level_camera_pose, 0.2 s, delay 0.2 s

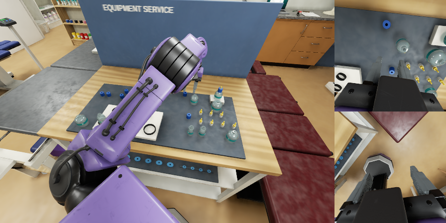R 456 358 -10, 0 100 0, 71 0 -71, 94. L 118 447 565, -2 100 0, 97 2 -26, 40. Base. Head 41 48. Camera 570, 0 74 67, 100 0 0
R614590247500600500571500429094 L529612391498600500597502474040 B500500500 E500500

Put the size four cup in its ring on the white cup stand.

L540615395499600500597501475040
